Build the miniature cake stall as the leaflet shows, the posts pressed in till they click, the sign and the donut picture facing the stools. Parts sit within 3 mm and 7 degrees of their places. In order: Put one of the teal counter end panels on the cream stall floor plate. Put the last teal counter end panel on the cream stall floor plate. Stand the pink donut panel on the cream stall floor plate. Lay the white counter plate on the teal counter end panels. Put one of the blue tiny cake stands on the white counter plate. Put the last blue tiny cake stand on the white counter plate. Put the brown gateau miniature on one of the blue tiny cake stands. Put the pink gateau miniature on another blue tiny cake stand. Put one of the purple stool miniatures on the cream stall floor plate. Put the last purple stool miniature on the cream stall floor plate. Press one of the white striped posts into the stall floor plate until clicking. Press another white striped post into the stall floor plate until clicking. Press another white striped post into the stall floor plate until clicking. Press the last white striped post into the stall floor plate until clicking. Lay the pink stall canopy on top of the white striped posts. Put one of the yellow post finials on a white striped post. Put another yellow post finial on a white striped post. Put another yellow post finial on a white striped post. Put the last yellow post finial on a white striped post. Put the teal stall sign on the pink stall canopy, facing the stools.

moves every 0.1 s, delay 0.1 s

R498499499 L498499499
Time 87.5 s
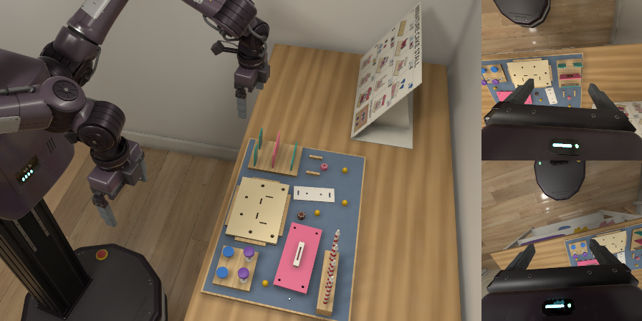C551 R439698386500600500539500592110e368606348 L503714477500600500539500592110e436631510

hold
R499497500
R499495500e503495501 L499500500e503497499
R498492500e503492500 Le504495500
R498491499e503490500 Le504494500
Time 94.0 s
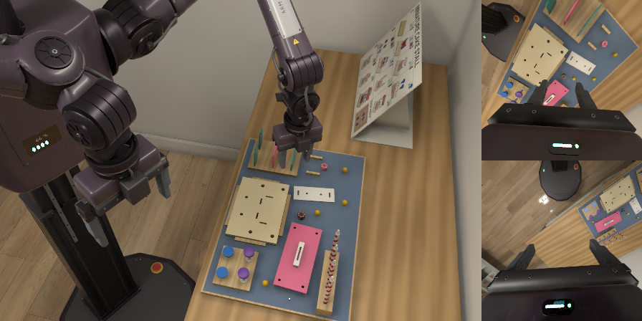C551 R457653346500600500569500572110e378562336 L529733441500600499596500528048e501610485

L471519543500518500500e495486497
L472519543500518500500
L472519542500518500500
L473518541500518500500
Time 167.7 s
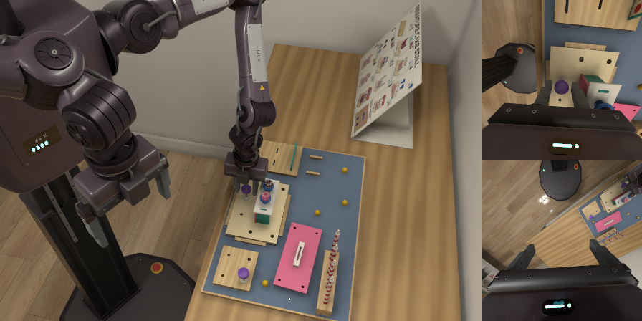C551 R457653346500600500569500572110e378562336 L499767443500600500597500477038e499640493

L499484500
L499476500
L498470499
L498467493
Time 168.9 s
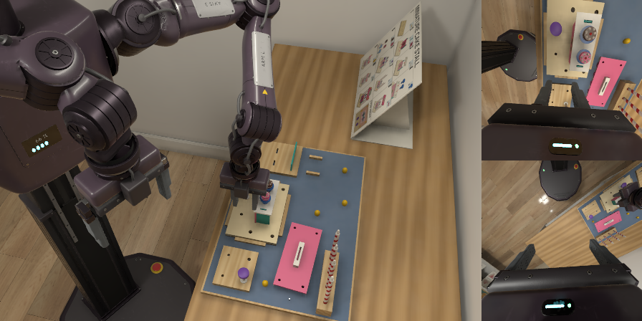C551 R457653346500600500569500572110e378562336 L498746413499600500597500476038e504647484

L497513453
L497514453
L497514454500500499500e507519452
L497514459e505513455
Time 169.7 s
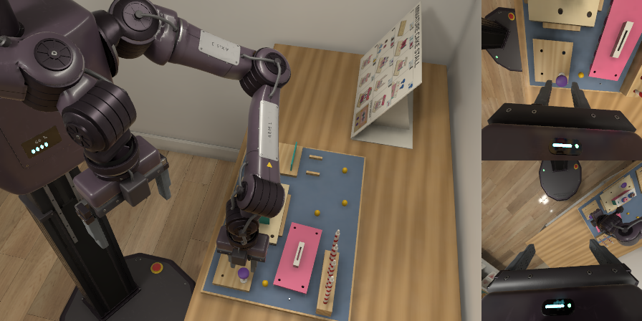C551 R457653346500600500569500572110e378562336 L497759379500600500597500477038e509667449

L499506500
L499503500
hold
hold
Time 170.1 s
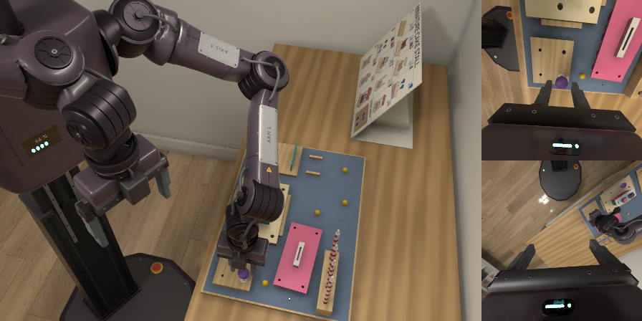C551 R457653346500600500569500572110e378562336 L497762379500600500597500476038e508669448

hold
L499506500
L499512500
L498512501
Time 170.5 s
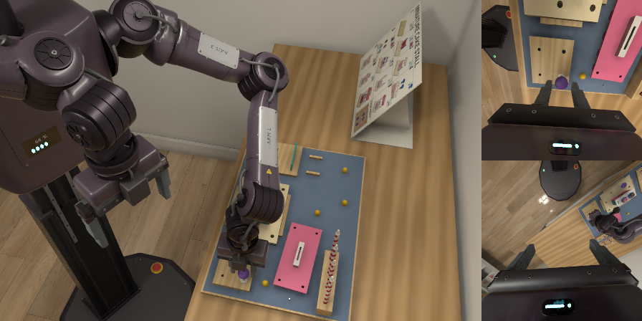C551 R457653346500600500569500572110e378562336 L497764379500600500597500476038e508669448

L499509500
L499504500
hold
L498499500500500500462
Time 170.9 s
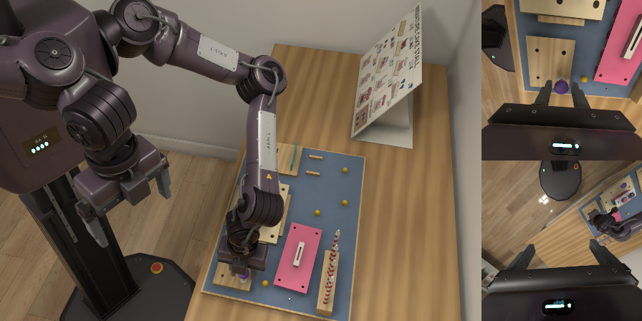C551 R457653346500600500569500572110e378562336 L497767379500600500597500476038e507671447

hold
hold
L499499500
hold
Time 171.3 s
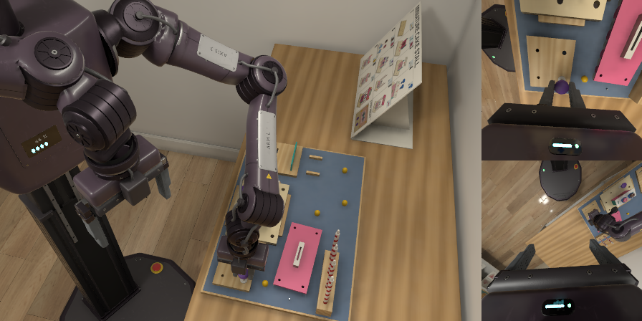C551 R457653346500600500569500572110e378562336 L497767379500600500597500476027e507671447

hold
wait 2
L499494500
L499490500
L499487501
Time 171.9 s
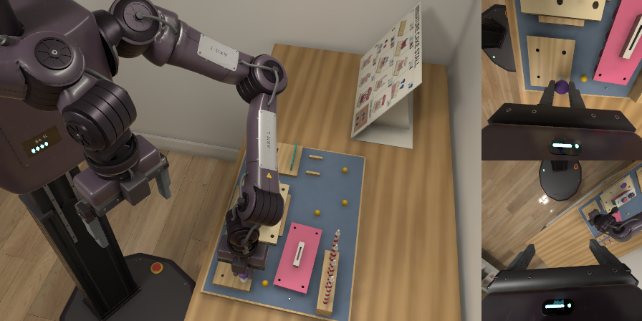C551 R457653346500600500569500572110e378562336 L497766379500600500597500476026e508671448

L499487503
L498487508
L498488515
L498489526
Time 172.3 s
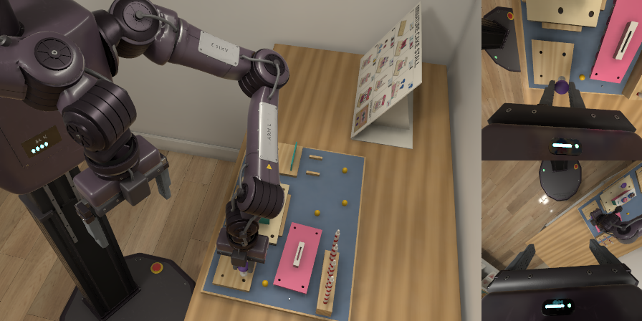C551 R457653346500600500569500572110e378562336 L497760381500600500597500476026e509668450

L497489536
L497489542
L498489544
L498489544
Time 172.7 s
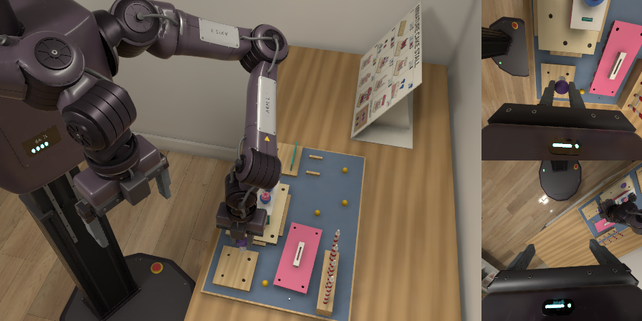C551 R457653346500600500569500572110e378562336 L496756397500600500597500476026e509662464

L497490543
L497493543
L497498542
L498504537
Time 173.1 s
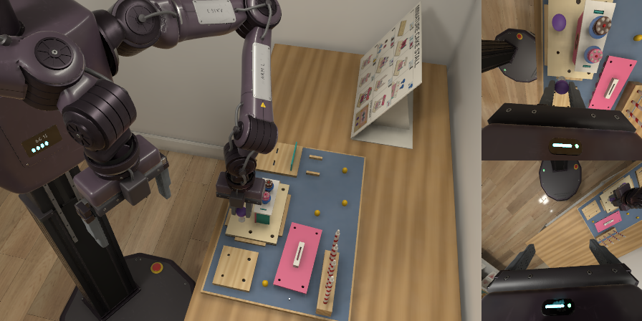C551 R457653346500600500569500572110e378562336 L496753419500600500597500476026e504648484

L498509529
L498516519
L499521509
L499519503
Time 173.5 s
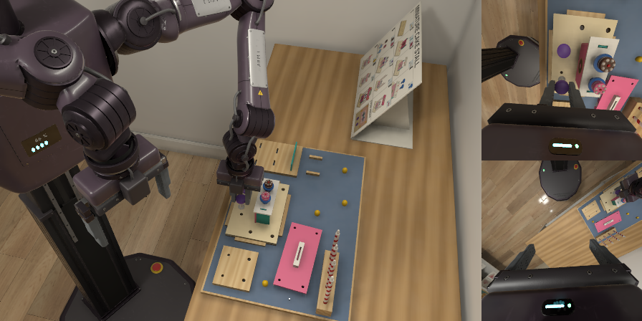C551 R457653346500600500569500572110e378562336 L496758428500600500597500476026e501644488

L499512500
L499505500
hold
hold
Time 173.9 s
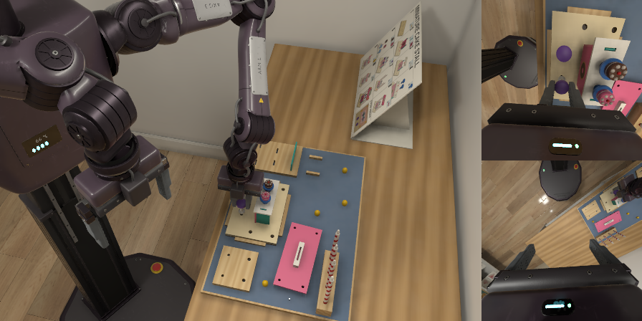C551 R457653346500600500569500572110e378562336 L496763428500600500597500476026e502647487

hold
L498501500
L498503500
L499503500
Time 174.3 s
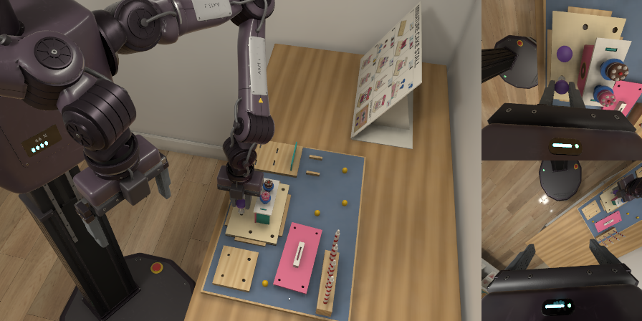C551 R457653346500600500569500572110e378562336 L495764428500600500597500476026e502647487

L499503500
L498503500
L498503501
hold
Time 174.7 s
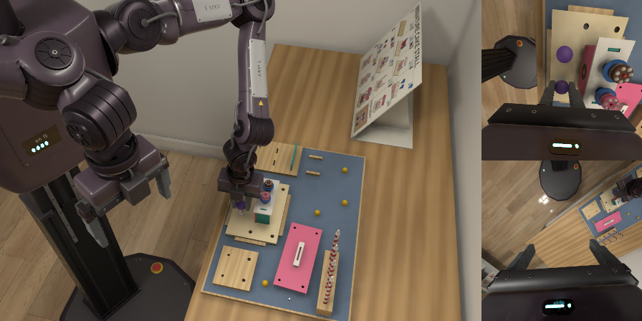C551 R457653346500600500569500572110e378562336 L496765428500600500597500476026e502648487

L499500500
hold
hold
L499501500
L499503500
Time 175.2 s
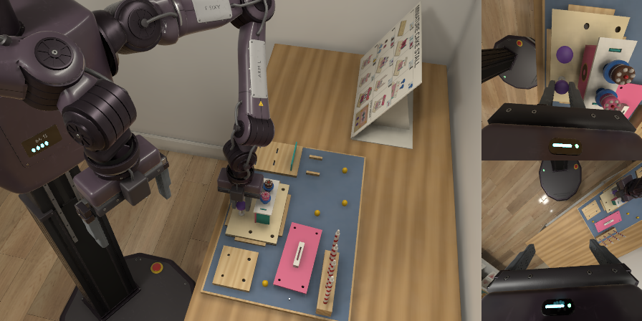C551 R457653346500600500569500572110e378562336 L496766428500600500597500476026e502648487

L498503500
L498501500500500500512
L499500500
L499500500
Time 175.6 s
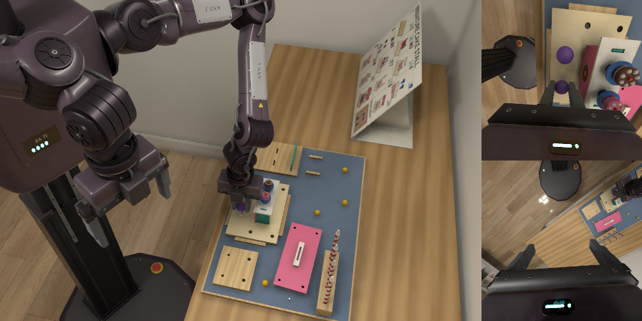C551 R457653346500600500569500572110e378562336 L495767428500600500597500477026e502649486

hold
hold
hold
hold
hold
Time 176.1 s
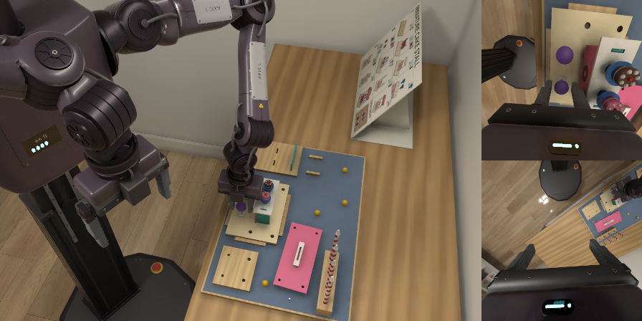C551 R457653346500600500569500572110e378562336 L496767428500600500597500476038e502649486

L498492500
L499483500
L500475499
L500470498
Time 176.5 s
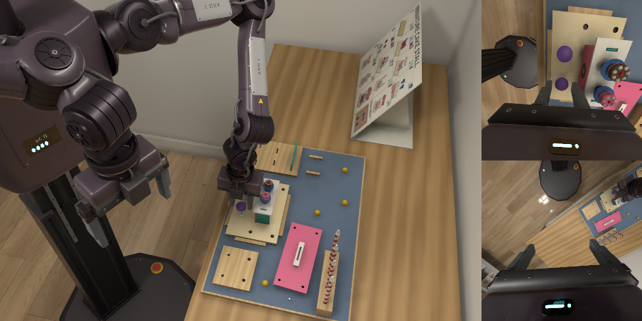C551 R457653346500600500569500572110e378562336 L496762428500600500597500476038e502647487

L502471492
L507474485500500500497
L517477476
L526479471e512508480
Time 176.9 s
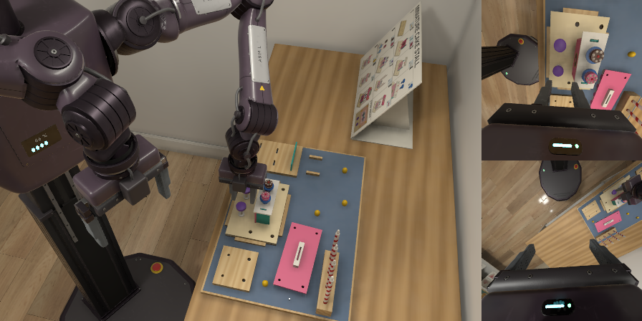C551 R457653346500600500569500572110e378562336 L500749422500600499597500477038e502644487

L534480470e513509478
L539479470
L539480473500500500491
R497499501 L541480475500500499489
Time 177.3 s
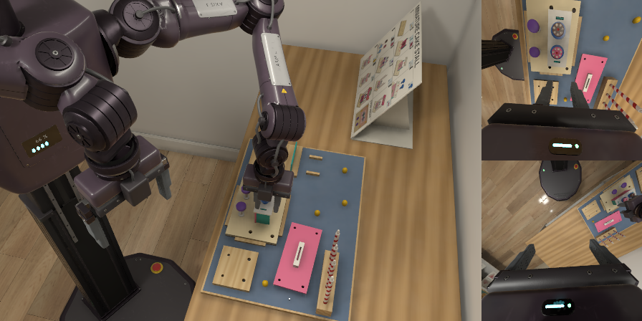C551 R457653346500600500569500572110e378562336 L514742410499600500597500476029e506647480

L541480477e513501472
L542480477e514494471
L543483478e514491469
L543489479e514488465
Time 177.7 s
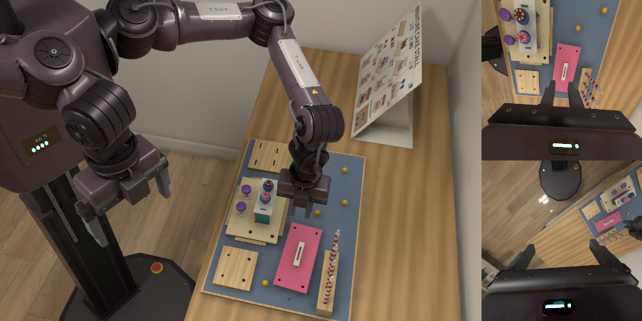C551 R457653346500600500569500572110e378562336 L533733400500600499597500477024e512647469

L540494482e512488465
L534498484e509491467
L523503490e505497476
L512505495e502502485
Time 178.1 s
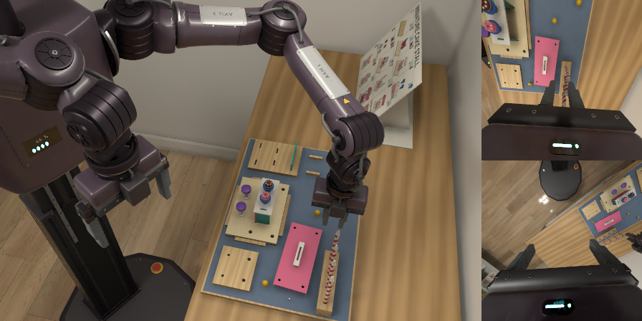C551 R457653346500600500569500572110e378562336 L550732392500600500597500476024e517642455

L504505498e501502491
L500503499
L499501500
hold
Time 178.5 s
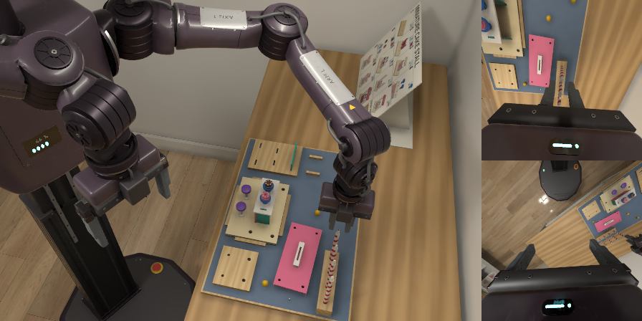C551 R457653346500600500569500572110e377562336 L553734391500600500597500477024e517642452

hold
L498499500
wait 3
L497498501
hold
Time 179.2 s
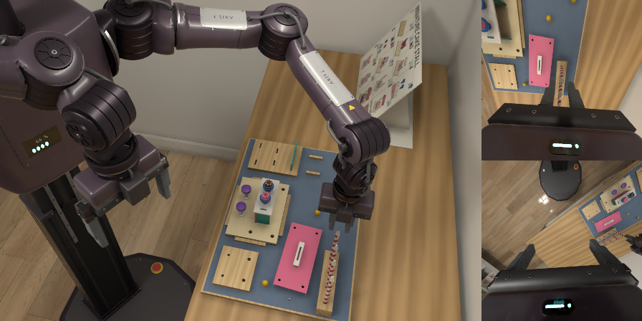C551 R457653346500600500569500572110e377562336 L553734391500600500597500477024e517642452

L498499500
hold
hold
L499506500
L499515500
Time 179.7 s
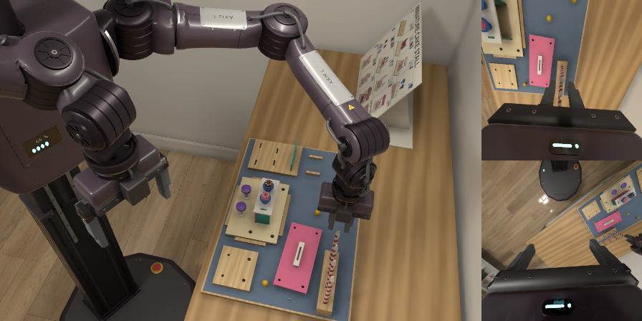C551 R457653346500600500569500572110e378562336 L553734391500600500597500477024e517642452

L498522500
L498526500
L499528501
L499527500
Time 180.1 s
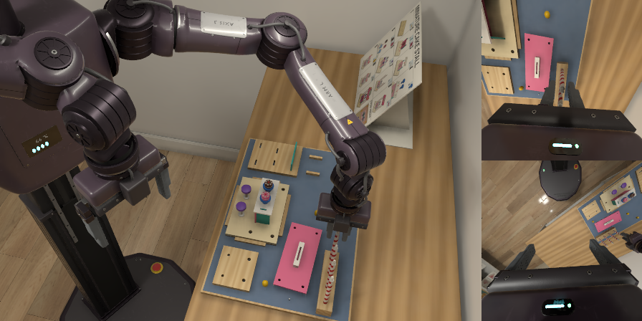C551 R457653346500600500569500572110e378562336 L553745391500600500597500477024e517646450

L498520500
L498511500
L498504501
hold
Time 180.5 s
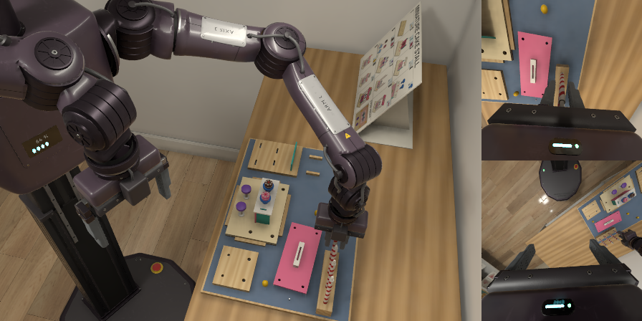C551 R457653346500600500569500572110e377562336 L553753391500600500597500476024e516650447

hold
L499499500500500500476
hold
hold
hold
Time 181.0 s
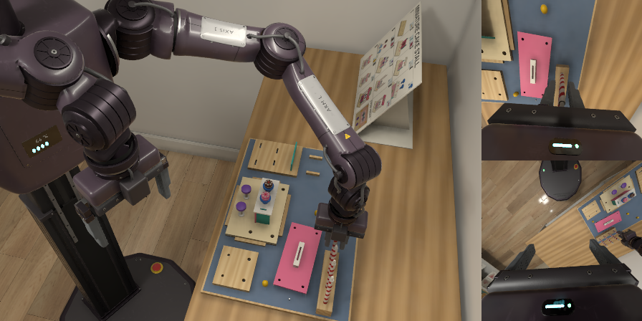C551 R457653346500600500569500572110e378562336 L553753391500600500597500476024e516651447

L498498500
hold
hold
hold
L499492500
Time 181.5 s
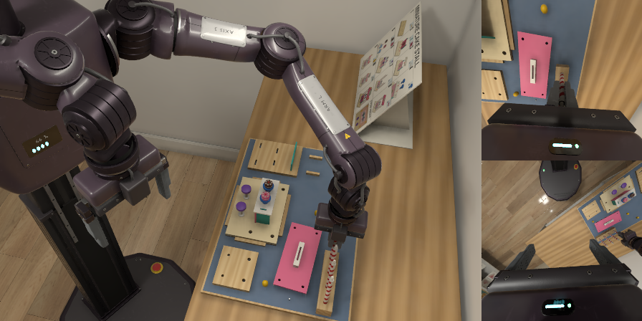C551 R457653346500600500569500572110e378562336 L553753391500600500597500476009e516650447

L499484500
L498478500
L498476501
L497479503
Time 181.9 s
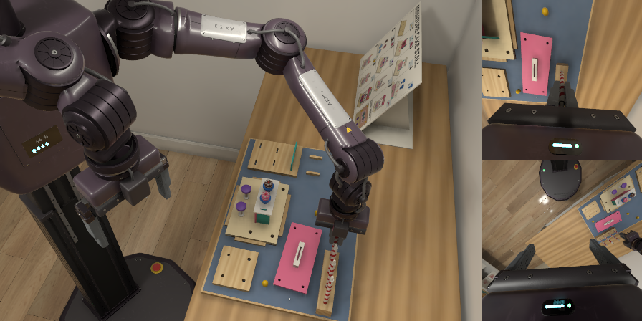C551 R457653346500600500569500572110e377562336 L553748391500600500597500476009e516648449

L495484506
L490487515
L486487525
L481488535
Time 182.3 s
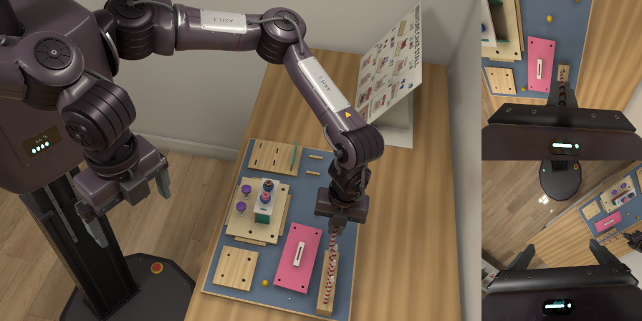C551 R457653346500600500569500572110e377562336 L551740394500600500597500476009e516645455

L478488541
L476488543
L476487542
L475488542
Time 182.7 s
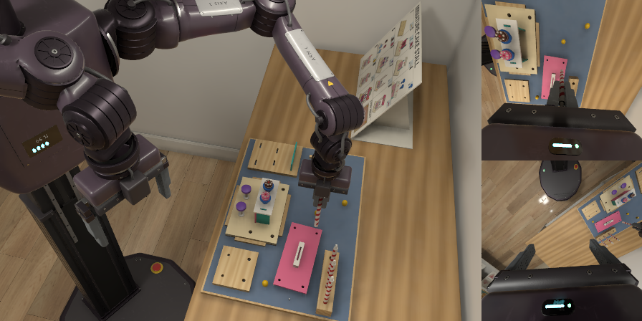C551 R457653346500600500569500572110e377562336 L542735411501600500597499477009e511641474

L475488542
L474488541
L473489541
L472493541
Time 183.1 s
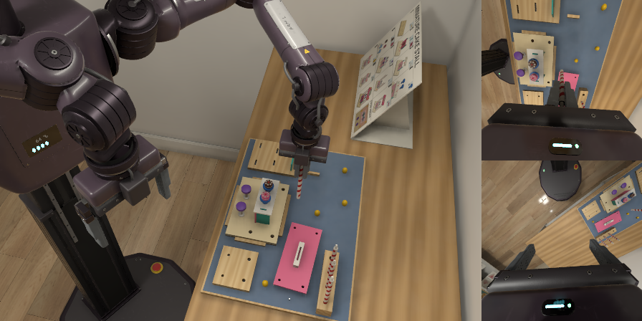C551 R457653346500600500569500572110e378562336 L532730430500600500597500476009e500634491

L471497539e468487529
L470501535
L470506529
L473517520
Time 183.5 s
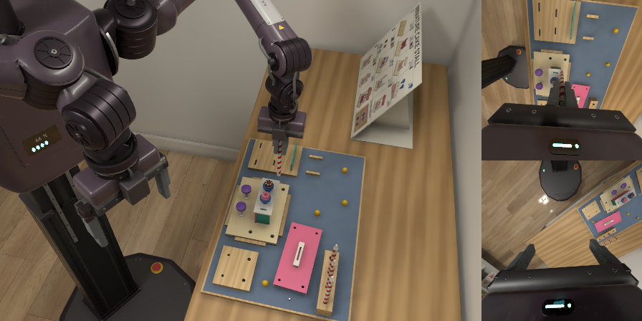C551 R457653346500600500569500572110e378562336 L518729449500600500597500477009e483626506

L479527510
L488534504
L495534501
L498526500
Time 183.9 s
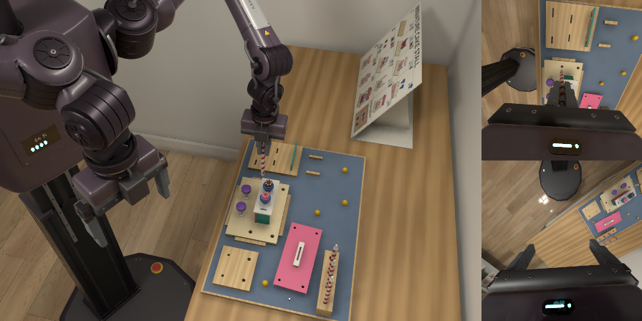C551 R457653346500600500569500572110e378562336 L511740453500600500597500477009e484626505

L498516500
L498507500
hold
hold
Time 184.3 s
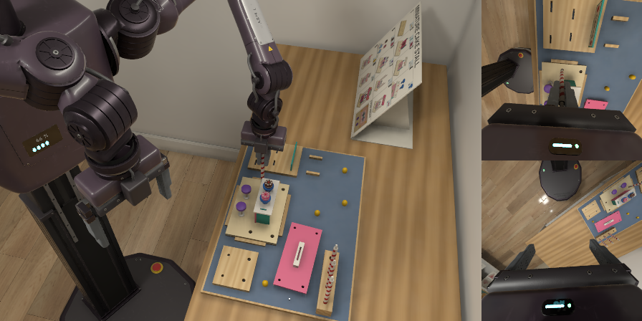C551 R457653346500600500569500572110e378562336 L511749453500600500597500476009e488628503

hold
hold
hold
hold
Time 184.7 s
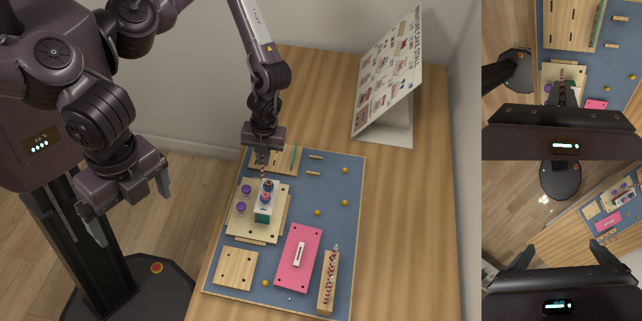C551 R457653346500600500569500572110e378562336 L511748453500600500597500476009e488628503

L499499500
hold
hold
hold
L499501500
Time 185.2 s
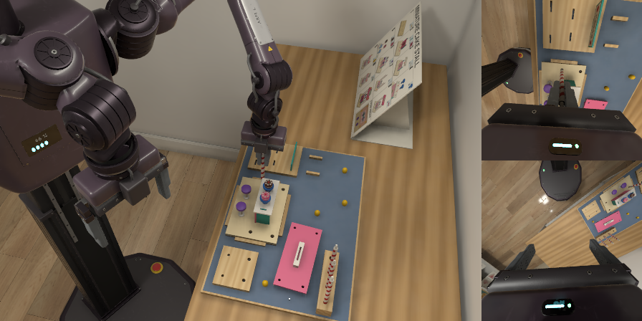C551 R457653346500600500569500572110e378562336 L511748453500600500597500476009e488628503

L499503500
L499504500
L499503500
L498503500
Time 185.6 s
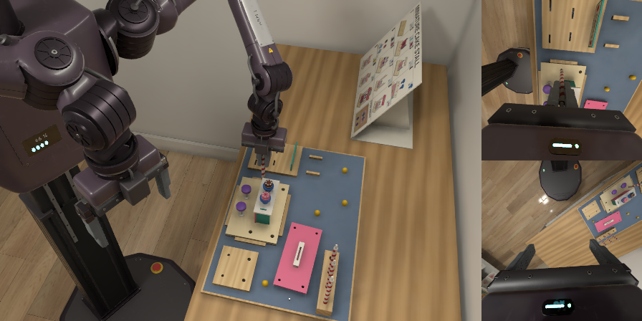C551 R457653346500600500569500572110e378562336 L511750453500600500597500477009e489628502

L498503500
hold
hold
hold
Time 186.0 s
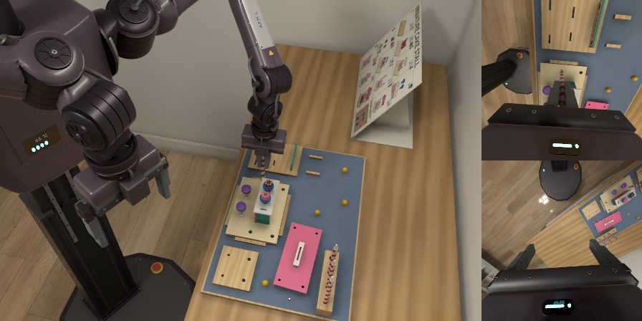C551 R457653346500600500569500572110e378562336 L511751453500600500597500476009e490629502

L499501500
L499503500
hold
L499501500
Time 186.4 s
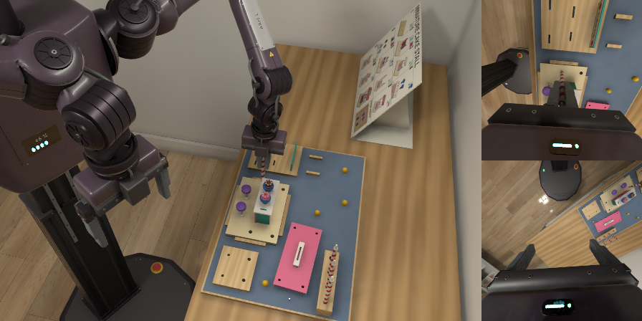C551 R457653346500600500569500572110e378562336 L511752453500600500597500477009e490629501

L498502500
L498503500
L499505500
L499506500
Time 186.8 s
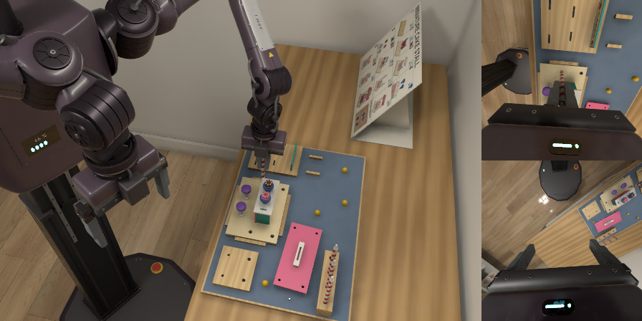C551 R457653346500600500569500572110e378562336 L511752453500600500597500477009e490629501

L499506500
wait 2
L499502500
L499498500
hold
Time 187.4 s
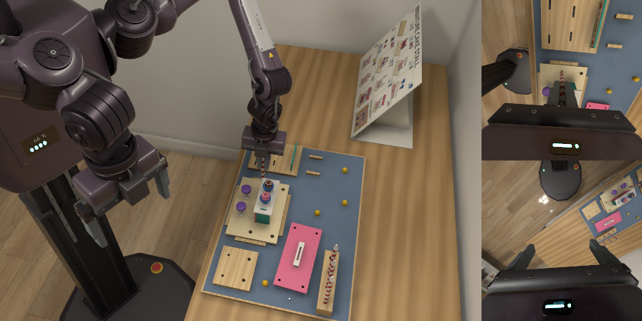C551 R457653346500600500569500572110e378562336 L511753453500600500597500477009e490629501

hold
L498497499
hold
hold
